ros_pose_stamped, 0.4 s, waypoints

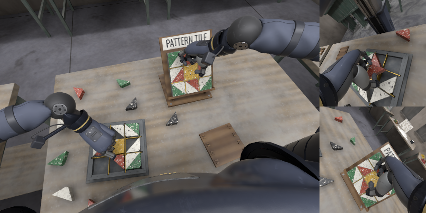R 460 -219 192, 0 0 -100, 87 50 0, 24, tips 16 20 106, 17 74 107, 6 44 74, -10 40 66, -22 39 60. L 277 141 66, 0 -1 -100, 76 65 0, 18, tips 17 -24 107, 17 -68 108, 6 -45 63, -10 -43 56, -22 -42 51. Base. Camera 113 -15 611, 47 -12 -88, -24 -97 0
right_pose: {position: {x: 0.4599, y: -0.2193, z: 0.1918}, orientation: {x: 0.499, y: 0.866, z: 0.002, w: 0.001}}
right_gripper: {position: 0.0237}
right_thumb: {thumb_x: 0.0163, thumb_y: 0.0200, thumb_z: 0.1063}
right_index: {index_x: 0.0166, index_y: 0.0735, index_z: 0.1071}
right_middle: {middle_x: 0.0061, middle_y: 0.0438, middle_z: 0.0743}
right_ring: {ring_x: -0.0098, ring_y: 0.0402, ring_z: 0.0662}
right_little: {little_x: -0.0216, little_y: 0.0393, little_z: 0.0597}
left_pose: {position: {x: 0.2774, y: 0.1411, z: 0.0656}, orientation: {x: 0.418, y: 0.908, z: -0.002, w: 0.002}}
left_gripper: {position: 0.0176}
left_thumb: {thumb_x: 0.0173, thumb_y: -0.0239, thumb_z: 0.1069}
left_index: {index_x: 0.0175, index_y: -0.0685, index_z: 0.1079}
left_middle: {middle_x: 0.0064, middle_y: -0.0447, middle_z: 0.0631}
left_ring: {ring_x: -0.0101, ring_y: -0.0432, ring_z: 0.0557}
left_little: {little_x: -0.0219, little_y: -0.0417, little_z: 0.0505}
base: {forward: 0.0000, left: 0.0000, turn_left: 0.000}

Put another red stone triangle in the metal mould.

right_pose: {position: {x: 0.4601, y: -0.2198, z: 0.1915}, orientation: {x: 0.500, y: 0.866, z: 0.002, w: 0.001}}
right_gripper: {position: 0.0236}
right_thumb: {thumb_x: 0.0164, thumb_y: 0.0199, thumb_z: 0.1063}
right_index: {index_x: 0.0166, index_y: 0.0737, index_z: 0.1072}
right_middle: {middle_x: 0.0062, middle_y: 0.0439, middle_z: 0.0743}
right_ring: {ring_x: -0.0099, ring_y: 0.0403, ring_z: 0.0664}
right_little: {little_x: -0.0205, little_y: 0.0394, little_z: 0.0598}
left_pose: {position: {x: 0.2821, y: 0.1632, z: 0.0510}, orientation: {x: 0.438, y: 0.899, z: -0.001, w: -0.002}}
left_gripper: {position: 0.0025}
left_thumb: {thumb_x: 0.0179, thumb_y: -0.0352, thumb_z: 0.1024}
left_index: {index_x: 0.0193, index_y: -0.0567, index_z: 0.1029}
left_middle: {middle_x: 0.0064, middle_y: -0.0447, middle_z: 0.0630}
left_ring: {ring_x: -0.0104, ring_y: -0.0427, ring_z: 0.0560}
left_little: {little_x: -0.0213, little_y: -0.0413, little_z: 0.0514}
